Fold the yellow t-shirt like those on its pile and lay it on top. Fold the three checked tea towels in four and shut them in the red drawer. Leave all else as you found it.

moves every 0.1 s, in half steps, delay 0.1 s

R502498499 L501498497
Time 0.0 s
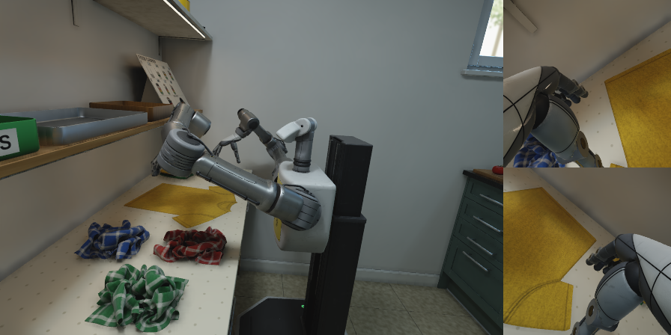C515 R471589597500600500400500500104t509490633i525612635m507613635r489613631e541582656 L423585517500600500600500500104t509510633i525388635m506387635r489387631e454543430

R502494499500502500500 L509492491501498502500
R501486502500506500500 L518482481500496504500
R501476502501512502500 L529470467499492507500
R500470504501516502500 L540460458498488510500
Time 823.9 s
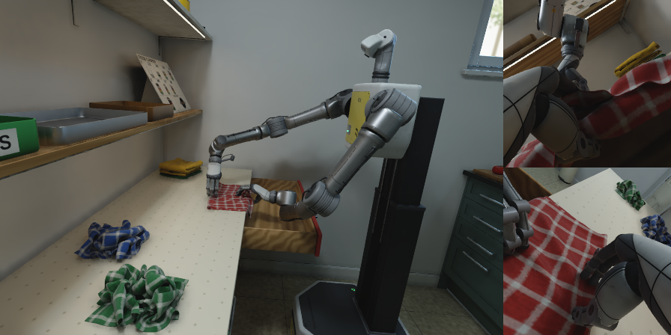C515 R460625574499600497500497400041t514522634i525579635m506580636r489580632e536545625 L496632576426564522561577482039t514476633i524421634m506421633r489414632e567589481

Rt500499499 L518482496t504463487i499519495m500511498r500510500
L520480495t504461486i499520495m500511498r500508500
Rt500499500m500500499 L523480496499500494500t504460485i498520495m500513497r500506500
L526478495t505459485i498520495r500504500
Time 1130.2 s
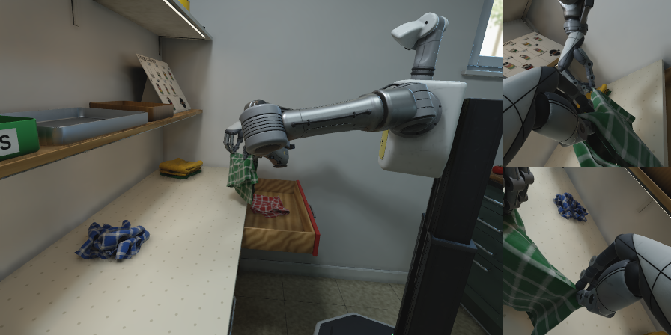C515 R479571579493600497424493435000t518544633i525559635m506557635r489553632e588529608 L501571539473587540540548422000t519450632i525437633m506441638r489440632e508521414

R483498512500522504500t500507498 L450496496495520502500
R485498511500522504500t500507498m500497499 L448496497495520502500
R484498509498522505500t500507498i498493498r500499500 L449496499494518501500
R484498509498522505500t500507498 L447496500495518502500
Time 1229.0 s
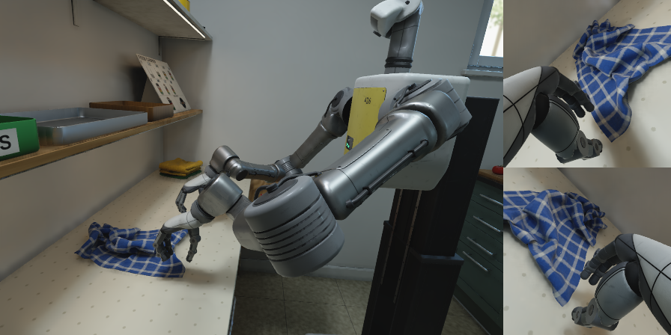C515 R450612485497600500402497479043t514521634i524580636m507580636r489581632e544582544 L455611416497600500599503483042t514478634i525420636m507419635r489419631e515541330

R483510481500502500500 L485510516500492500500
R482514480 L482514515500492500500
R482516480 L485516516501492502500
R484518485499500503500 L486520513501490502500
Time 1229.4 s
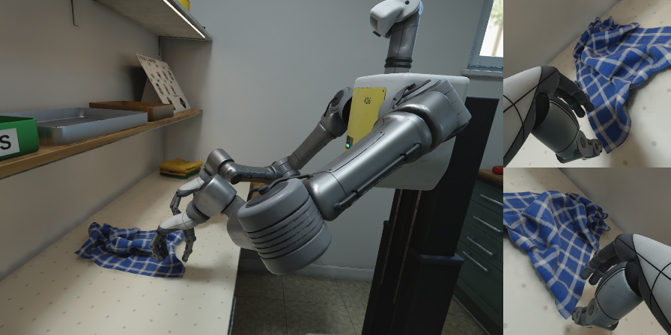C515 R446614481498600500402498480043t514521634i524580636m507580636r489581632e541583540 L451614419497600500599503489042t514478634i525420636m507419635r489419631e513544335

R487520486 L490520511500490500500
R491522491 L491522509500492500500
R492522493 L493524508e496514520
R495522494 L495524504501498502500e499512516
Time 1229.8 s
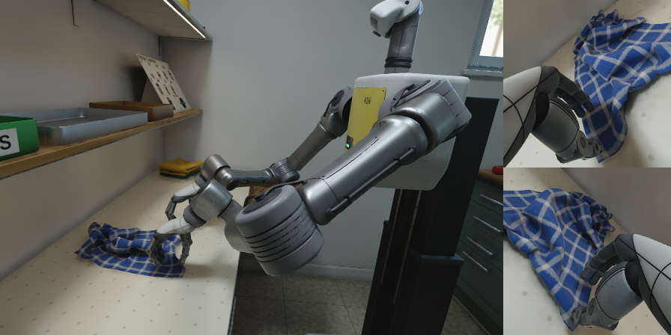C515 R443619479497600499402497480043t514521634i524580636m507580636r489581632e540584536 L449619421497600500600503495042t514478634i525420636m507419635r489419631e512548340

R498522495 L497520503e500512513
R501518497 L501516502
R502512499 L503512501
R501504502
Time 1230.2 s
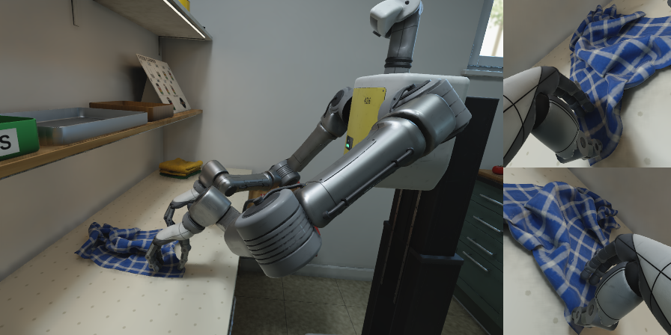C515 R442624478497600499402497480043t514521634i524580636m507580636r489581632e540585534 L448624422497600500600503496042t514478634i525420636m507419635r489419631e512550342

hold
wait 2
R502500499 L500500500
R502502499 L500502500
R502506499 L503504501
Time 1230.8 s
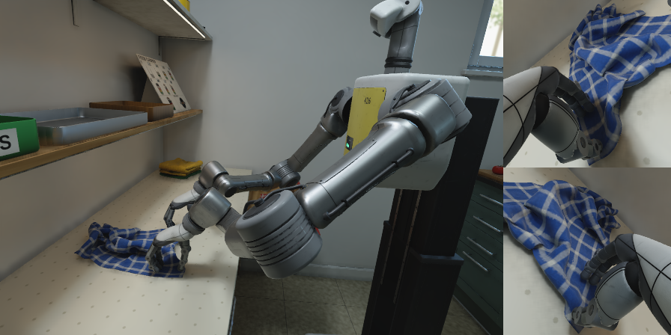C515 R442625478497600499402496480043t514521634i524580636m507580636r489581632e540585534 L448624422497600500600503496042t514478634i525420636m507419635r489419631e512551343

R503506501 L503504501
R503508501 L502504499
L502506499
L500508500t500501500
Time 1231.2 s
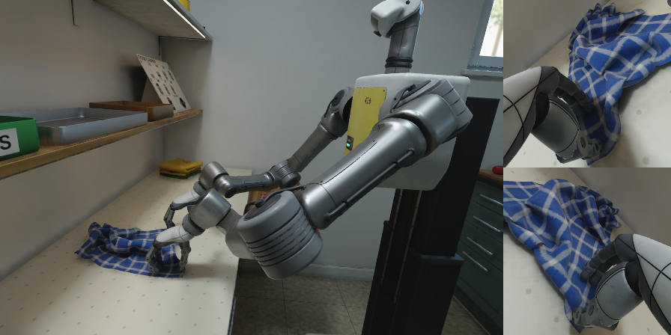C515 R442625478497600499402497480042t514522634i524580636m507580636r489581632e540585534 L448625422497600500600503496042t514478634i525420636m507419635r489419631e513552343

R502506499t500499500 L500506500
Lt500501500
Lt500501500
Lt500501500
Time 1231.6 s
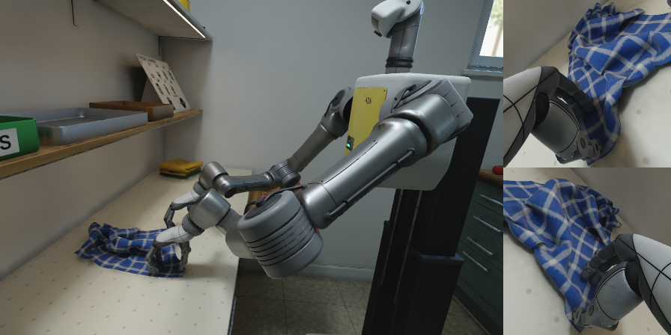C515 R442625478497600499402497480043t514521634i524580636m507580636r489581632e540585534 L448625422497600500600503496042t514478634i525420636m507419635r489419631e512552343

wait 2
Rt500503500i500496500m500496500r500496499 Lt500498500i500504500m500503500r500503500
Rt501506500i500493500m500492500r500492499 Lt501494500i500508500m500507500r500507500
Rt502510500i500490500m500490500r500489500 L502504499t501491501i500510500m500510500r500510500
Rt502511500i500489500m500489500r500489500 Lt502489501i500511500m500511500r500511500
R500504500t500500499i500489500m500489500r500489500 L500504500t501495500i500511500m500511500r500510500
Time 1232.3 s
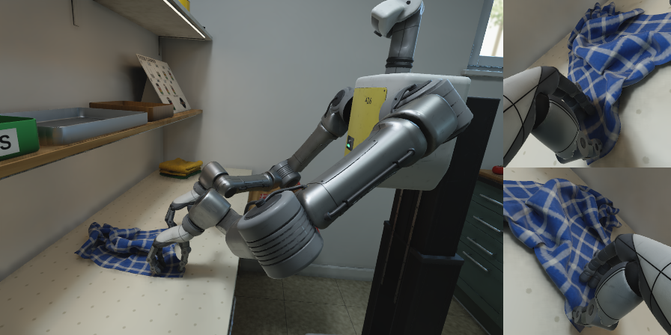C515 R442625478497600499402497480036t514522634i524575636m507575636r489575631e540585534 L448625422497600500600503495036t514478634i525426636m507424635r489424631e512552343

Ri500494500m500494500r500495500 Lt500501499i500506500m500505500r500505500
R497506499t501504499i500499499m500499499r500495500 L498504501i500504500m500505500r500505500
Rt501512499i500498499m500500499r500496500 Lt501488498i499503498m500500499r500506500
Rt502519497i499494497m500498498 Lt501496500i500501500m500501500r500501500
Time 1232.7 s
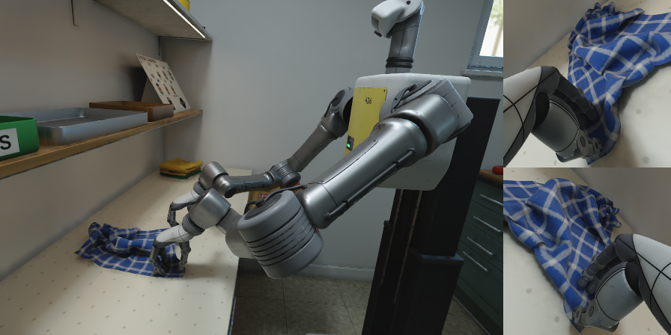C515 R442625478497600499402497480025t514522634i524564635m507564635r489564631e540585534 L448625422497600500600503496025t514477634i525437636m507436635r489435631e512551343

Rt502523495i499492497m500496498 Lr500501500
Rt501517496i499493498m500496499r500498500 Lt501493499i500504500m500503500r500503500
R502502499t500509498 Lt501496500i500501500m500501500r499500500
R502502499t499505499m500498500r500498500 Li500499500m500501500r500499500
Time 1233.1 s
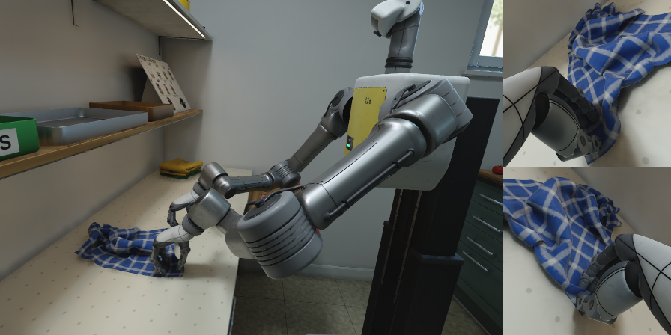C515 R442626478497600499402497480002t517541631i524558633m507561633r489560631e540585534 L448625422497600500600503496019t515474634i525439636m507437635r489439631e512552343

R502506499t500507498i500495499m499497500r500497500 Lt501490498i499503499m500502499r500501500
R502508499t500507498m499496500 Lt501496500i500499500m500501500r500499500
Rt500508498i500494499r500497500 Lt501493500r500499500
Rt500509497i499494498m500496499 Lt501495501m500499501
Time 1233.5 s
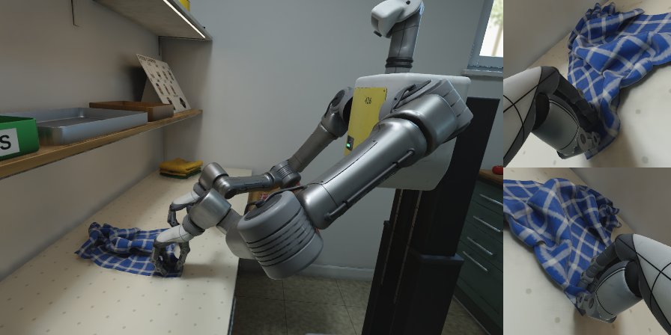C515 R442626478496600499402496480001t517541632i524557634m506559634r489557631e540585534 L448625422497600500600503496012t515469634i524441635m507439635r488439631e513552343

R504508500t500509497i499494498m500496499r500498500 L500504500t501494500
R504506500t500509497m500495499r500498500 Li500501500m500501500r500501500
Rt500508498m500496499 Lt501488497i499506499m500504499r500505500
R503508501t500508498 Lt502483495i499508497m500505498r500508500
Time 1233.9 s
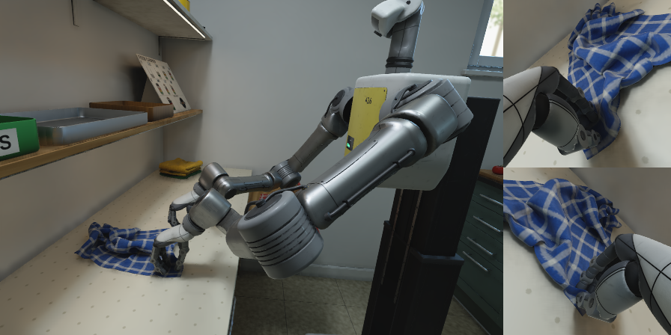C515 R442626478496600499402496480000t517541632i524556634m506558634r489555632e540585534 L448625422497600500600503496013t515468635i525439635m507439635r488438631e512552343

Rt500507498r500499500 L499504498t502485496i499506498
Rt500505499i499496499m500497500 Lt500495499i500502500m500501500
R504506500t500503499 L500500500t499500500i500500501
Rt500503500i500497500m500498500 L500502500t499501500r500501500
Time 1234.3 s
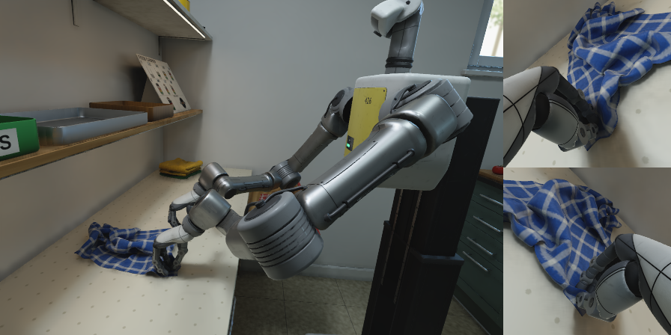C515 R442626478496600499402496480000t517541632i524556634m506558635r489553632e540585534 L448626422497600501600503496000t518456633i524444634m507443634r488446631e513552343

Rt500502500r500499500 L502504499t499501501r500502500
Rt499500501i500499500 Lt499502501i500499500
Rr500498500 Lm500499501
Rt499499501m500498500 Lt499503501
Rt499498501
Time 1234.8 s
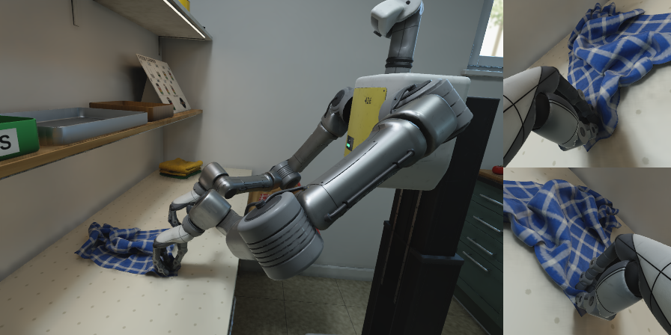C515 R442625478496600499402496480000t517541633i524556635m506558635r489552632e540585534 L448626422497600501600504496000t517457633i524444635m507443634r488448631e513552343

Lt499504501
Rt499500500i500497499m500497499 Lt499502500i500501500m500500501
Rt500504499i499495499m500496499 Lt500497499i500503499m500501500
Rt500508498i499493498m500495499 Lt500493498i499505498m500502499
Rt500508497m500495498 Lt500493498
Rt500509497i499493497m500495498 Lt500493498
Rt501509497 Lt500494498
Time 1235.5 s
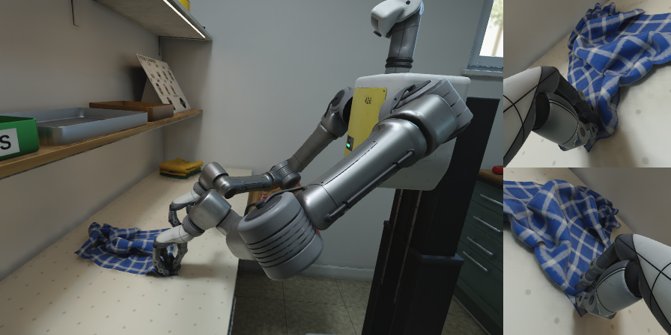C515 R442625478496600499402496480000t517541634i525556636m507557636r489551632e540585534 L448626422497600501600504496000t518456633i524445634m507444634r488448631e513552343

Rt500509497 L500504500t500494498
Rt500509497m499495498 Lt500494498
Rt500509497 Lt500494498
Rt500509497 Lt500494498
Rt500509497 Lt500494498
Rt500509497 Lt500494498
R506502504500502500500t500509497 L501498497t500494498
R508494507500504500500t500509497 L502490495t500494498
R510484508498506501500t500509497 L503480492499498503500t500495498
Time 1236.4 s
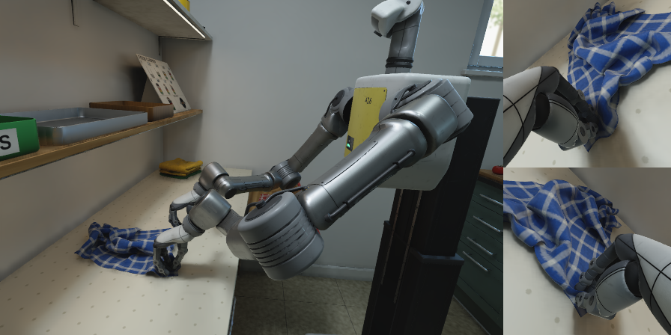C515 R442625478496600499402496480000t517541633i525555635m506556635r489551632e541585534 L448626422497600501600503496000t518455633i524445634m507445634r488448631e513552343

R514474511499508503500t500509498 L507470492t500495498
R515468513501508502500t500509498 L508466490500500504500t500495498
R511474510501506502500t500509498 L507474490t499502502i501500501m500501501r500501500
R504488505t501509497i498493498 L503488497t500501502i501501501m500500501r500497500
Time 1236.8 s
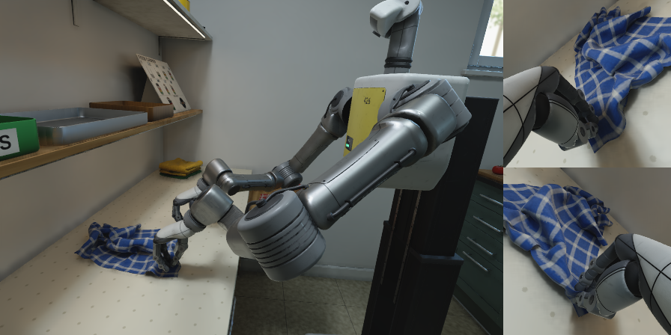C515 R444621480495600499401495485000t517542634i525555635m506555635r489551632e543586535 L448620420495600500600505496000t518455632i524445634m507445634r488448631e513550340

Rt501509497i498492498m500496499 Lt500500502m500500501
Rt501509497 Lt500499500i500501500
Rt501510496i498492497m500495498 Lt500495499i499503499m500502500
Rt501511496i498492497 Lt501490497i498506498m500503499
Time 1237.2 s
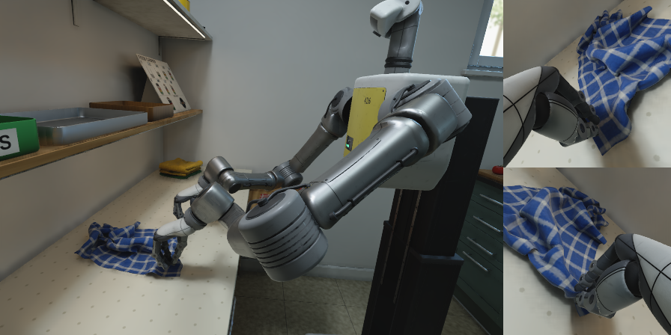C515 R444620481495600499401494486000t517541634i525554636m506554635r489551632e543586536 L448619419494600500600506496000t517457635i525445636m507445635r488445631e513549339

Rt501511496 Lt500493497i499504498m500501499r500498500
Rt501511496 L499500503t499505500i501492501m500491501r500490501
Rt501512496 L494502505499500498500t496520500i501480501m501479501r500478501
Rt501512496 L491502509500500496500t496525501i500476501m500475501r500475500
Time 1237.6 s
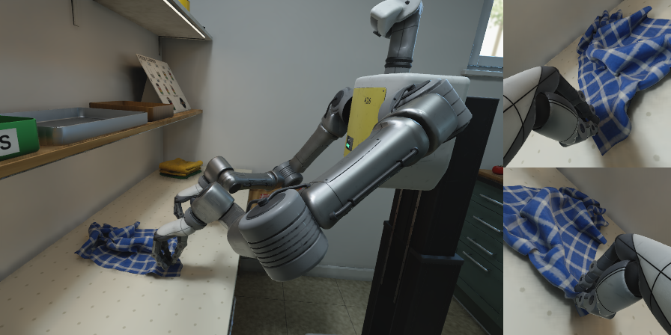C515 R444619481494600499401494486000t517540634i525554636m506553635r489551632e543586536 L448619420494600500600506496000t518455634i525444635m507444635r488442632e513549339

Rt501512496 L490502511500500496500t497520500i499482499m499484499r500484499
Rt501512496 L491502509500500496500i499490499m499491499r500493499
Rt501512496 L492502506
Rt501512496 L494502505499500498500
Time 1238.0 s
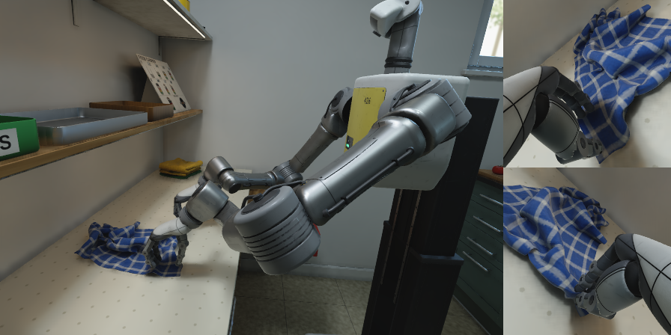C515 R444620481495600499401494486000t517540634i525554636m506553635r489551632e543586536 L446620421498600500600502496044t514480634i525419636m506420635r488418631e511549342

Rt501512496 L497500503
Rt501512496
Rt501512496
Rt501512496
Rt501512496
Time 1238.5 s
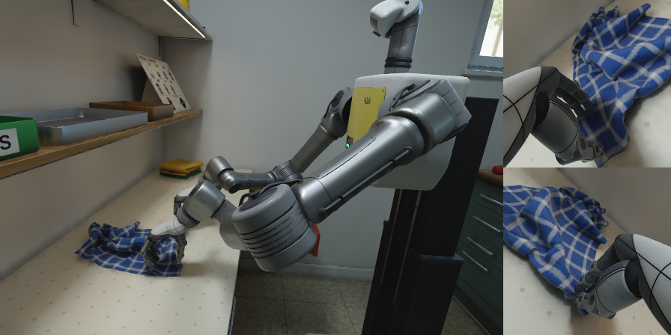C515 R444620481495600499401494486000t517540634i525554636m506553635r489551632e543586536 L445620422499600500600501496047t513481634i525418636m506418635r488418631e510549344

Rt501512496
Rt501512496
Rt501512496
Rt501512496
Rt501512496
Rt501512496
Rt501512496 L503502501
Rt501512496 L501510502502500499500
Rt501512496 L500516500
Rt501512496 L502518499
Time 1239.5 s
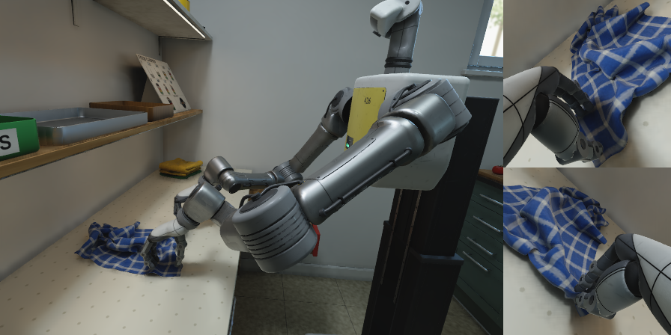C515 R444620481495600499401494486000t517540634i525554636m506553635r489551632e543586536 L445622422499600500600501496047t513481634i525418636m506418635r488418631e511550344

Rt501512496 L502514499
Rt501512496 L502506499
Rt501512496
Rt501512496
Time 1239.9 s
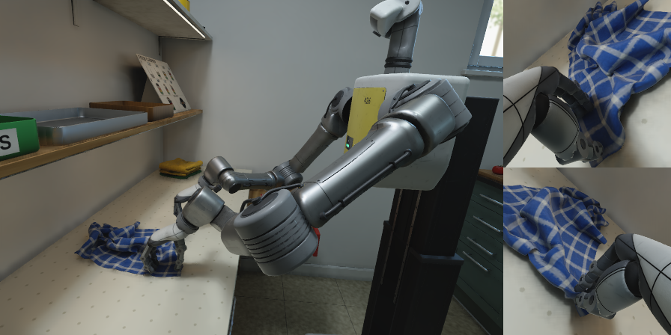C515 R444620481495600499401494486000t517540634i525554636m506553635r489551632e543586536 L445625422499600500600501496047t513481634i525418636m506418635r488418631e511551345

Rt501512496
Rt501512496 L502500499
Rt501512496 L502504499
Rt501512496 L503506501
Rt501512496 L503506501
Rt501512496 L503508501t500499500
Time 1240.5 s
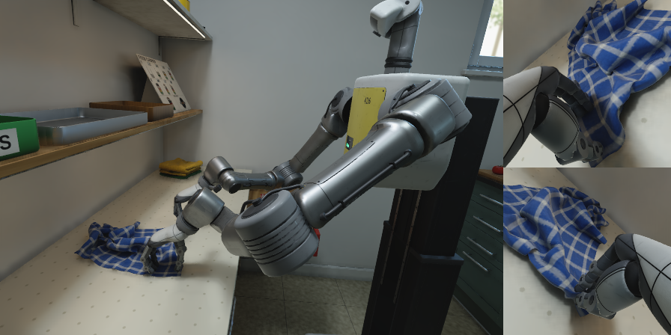C515 R444620481495600499401494486000t517540634i525554636m506553635r489551632e543586536 L445625422499600500600501496047t513481634i525418636m506418635r488418631e512552345

Rt501512496
Rt501512496
R500498500t501512496 L503506501
Rt501512496
Rt501512496
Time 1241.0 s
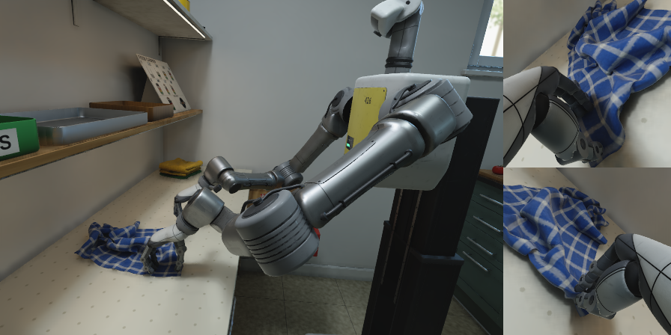C515 R444619481494600499401494486000t517540634i525554636m506553635r489551632e543586536 L444625422499600500600501496047t513481634i525418635m506418635r488418631e512552345

Rt501512496 Lm500499501
Rt501512496 Lt500498500
Rt501512496
Rt501512496 Lt501496500i500503500m500503500r500503500
Rt501512496 Lt501493500i500507500m500506500r500507500
Rt501512496 Lt502490500i500510500m500510500r500510500
Rt501512496 Lt502487500i500512500m500512500r500511500
Rt501512496 Lt500499500i500512500m500512500r500511500
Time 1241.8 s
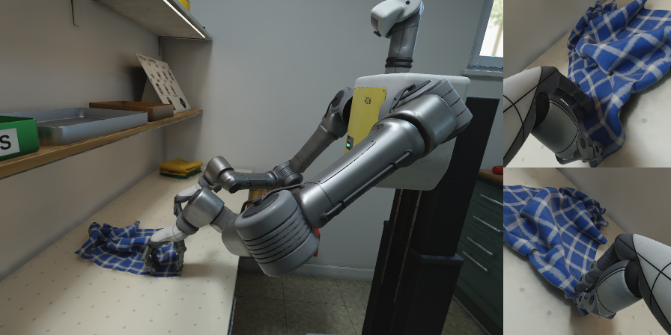C515 R444619481494600499401494486000t517540634i525554636m506553635r489551632e543586536 L444625422499600500600501496042t513481635i525423636m506423636r488424631e512552345

Rt501512496 L503506501i500513499m500511499r500505500
Rt501512496 Lt501488498i499506498m500501499r500505500
Rt501512496 L504506500t502480497i499508497m500501499
Rt501512496 Lt503475495i498509497m500501499r500503500
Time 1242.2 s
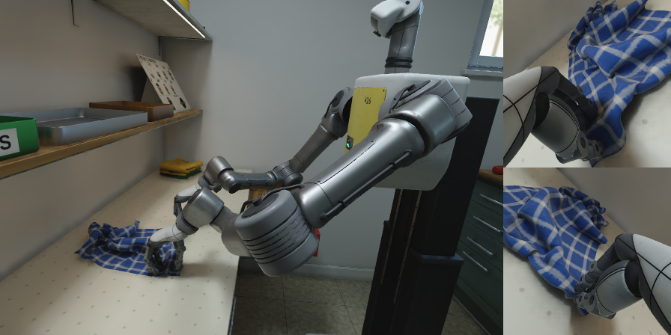C515 R444620481495600499401495486000t517540634i525554636m506553635r489551632e543586536 L444625422499600501600501496029t514480635i525433636m506436635r488434631e512552345

Rt501512496 Lt502478495i499506498m500503499
Rt501512496 Lt501487496i500505499m500504499r500503500
Rt501512496 L503502501t499495498i500504499r500503500
Rt501512496 L504504500t499496499m500503500r500503500
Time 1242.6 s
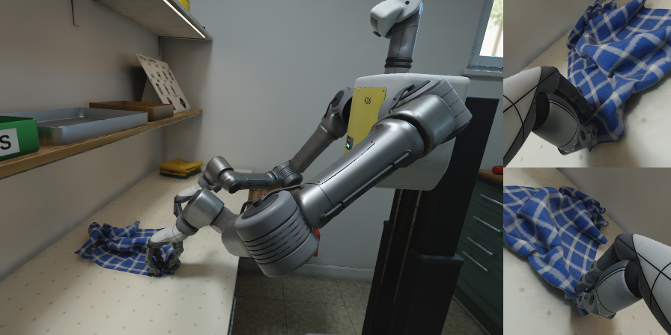C515 R444620481495600499401495486000t517540634i525554636m506553635r489551632e543586536 L444626422499600500600501496002t518457631i524441633m506437634r488437632e512552345

Rt501512496 Lt499495499i499504499m500503500r500502500
Rt501512496 L505506502t499494499m500503500r500502500
Rt501512496 Lt500494499i500505499m500504500r500502500
Rt501512496 Lt500493498m500504499r500502500
Rt501512496 L504508500t500493498i500506498m500505499r500502500
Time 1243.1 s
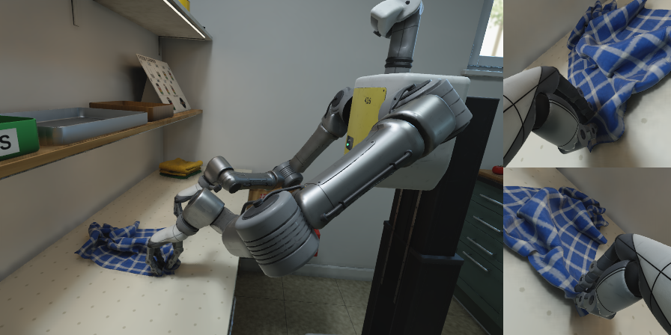C515 R444619481494600499401494486000t517540634i525554636m506553635r489551632e543586536 L444626422499600500600501496000t518456631i524441634m506438634r488442632e512552345

Rt501512496 Lt500492497i499507498r500502500
Rt501512496 Lt500492497
Rt501512496 Lt500492497m500504499r500501500
Rt501512496 Lt500493498i499506498r500501500
Rt501512496 Lt500493498r500501500
Rt501512496 Lt500494498
Rt501512496 Lt500494499i499505499r500501500
Rt501512496 Lt500495499
Rt501512496 Lt500494499
Rt501512496 Lt500494498i500505498m500503500r500501500
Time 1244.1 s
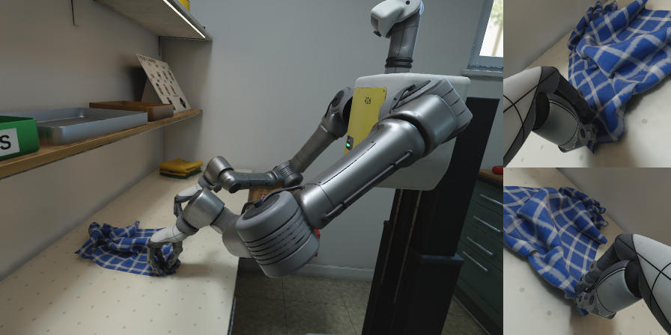C515 R444619481494600499401494486000t517540634i525554636m506553635r489551632e543586536 L444626422498600501600502496000t517457633i524442635m507442634r489445632e512552345

Rt501512496 L504508500t500494498
R503496501t501512496 L506504499t500494498i500506498r500501500
R503492503500502500500t501512496 L508498499t500494498
R503490503t501512496 L509488496498502501500t500494498r500501500
R503486503501504502500t501512496 L510480493499502503500t500493498m499503499
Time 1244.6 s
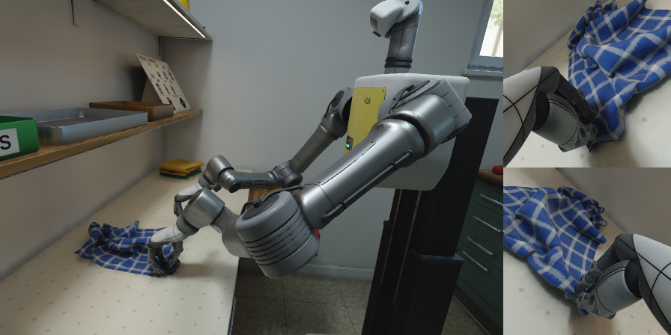C515 R444619481495600499401495487000t517540634i525554636m506553635r489551632e543586536 L445625422499600500600501496000t517457633i525443635m507442635r489446632e512552344

R506484504501504502500t501512496 L507472492500500504500t500493498
R507484506500504500500t501512496 L507470492t500493498
R505484506498504501500t501512496 L507470492499500503500t500493498r500501500
R504484505498504501500t501512496 L507472490499500503500t500493498m500502499
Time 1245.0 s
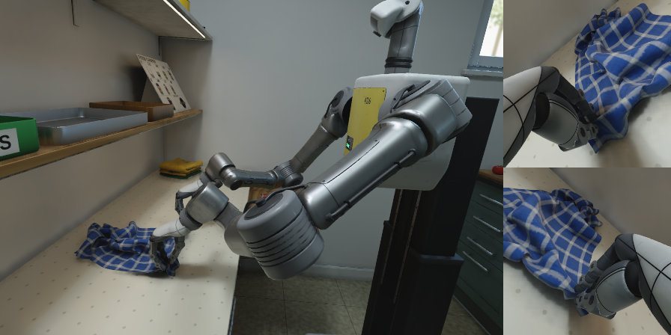C515 R445616482494600500401494490000t517540634i525554636m506553635r489551632e544586536 L446620420496600500600504496000t517457633i525443635m506443635r489447632e513550341

R504486505500504500500t501512496 L507474492t500493498
R503488503501504502500t501512496 L506478495501500502500t500493498i498506498m500503499e498486490
R503490503t501512496 L505482496t500493498
R503492503500502500500t501512496 L505488496499500503500t500493498
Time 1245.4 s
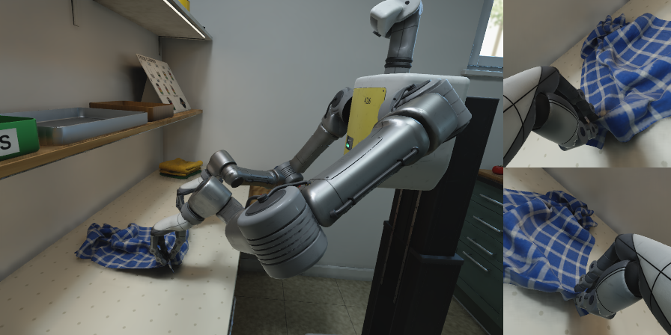C515 R446613483493600499401493493000t517540634i525554636m506553635r489551632e544586536 L447615419494600500600506496000t517457633i525443635m506444635r489448632e513548338

Rt501512496 Lt500493498i499507498r500501500
Rt501512496 Lt500493498
Rt501512496 Lt500492498m500503499
Rt501512496 L503498501t500492497i499507497
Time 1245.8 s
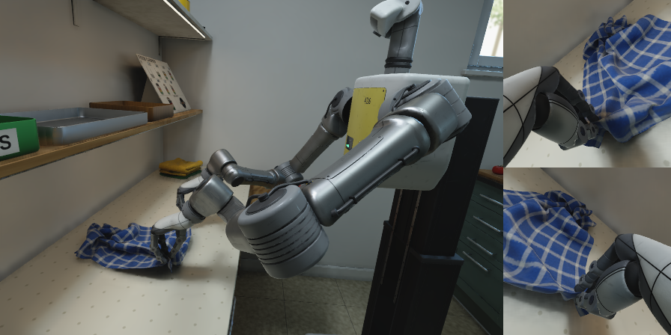C515 R446613484493600499400493494000t517540634i525554636m506553635r489551632e544586536 L447614418494600500600506496000t517457634i525443636m506444635r489449632e513547338

Rt501512496 Lt501491497i499508497m500504499
Rt501512496 Lt501491497
Rt501512496 Lt501491497
Rt501512496 L501498502t501491497
Rt501512496 Lt501491497
Rt501512496 Lt501491497
